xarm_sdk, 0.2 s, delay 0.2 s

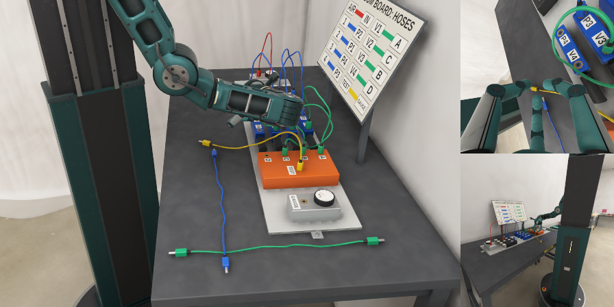R 13 343 108, -72 -2 -70, 70 2 -72, 25, tips 0 -21 153, 18 10 153, -18 10 153. Base. Camera 906 -169 647, -74 40 -54, 48 88 0
arm.set_servo_cartesian([13.1, 342.7, 107.8, -134.2, 0.1, 91.6])
arm.set_gripper_position(141)
arm.move_thumb(0.0, -20.6, 152.8)
arm.move_index(17.6, 10.2, 152.7)
arm.move_middle(-18.0, 10.4, 152.6)
base.move(0.0, 0.0, 0.0)

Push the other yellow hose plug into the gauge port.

arm.set_servo_cartesian([0.5, 333.4, 116.4, -135.3, 1.0, 89.8])
arm.set_gripper_position(178)
arm.move_thumb(0.0, -23.6, 152.8)
arm.move_index(20.6, 12.2, 152.7)
arm.move_middle(-21.0, 12.4, 152.6)
base.move(-0.2, 0.0, 0.0)
